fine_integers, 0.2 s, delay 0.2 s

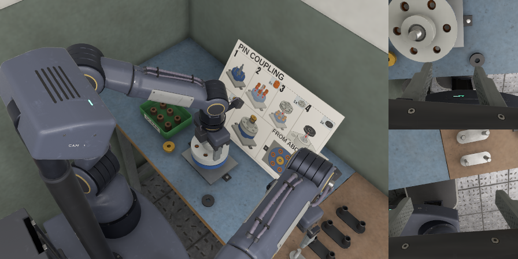R 351 -230 276, 0 0 -100, 0 -100 0, 110. L 369 83 173, 0 0 -100, -6 -100 0, 54. Base. Camera -32 -420 1133, 34 49 -80, 82 -57 0
35134,-23033,27635,-31412,2,38,11000,36923,8295,17272,-31365,895,23,5426,0,0,0

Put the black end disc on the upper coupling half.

35140,-23045,27632,-31415,0,18,11000,33369,3528,11239,-30895,5746,93,5427,0,-4,-3
